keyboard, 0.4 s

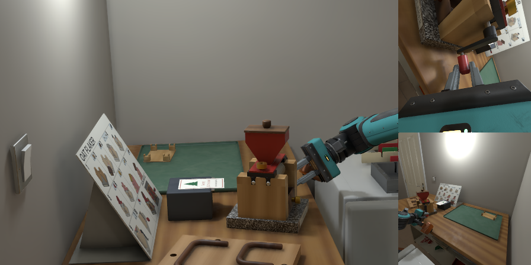R 215 561 1656, -86 42 -29, -48 -86 16, 23. Base. Camera 616, -1 25 97, 100 5 0

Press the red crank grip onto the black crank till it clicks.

> a3 r1 s8 x23
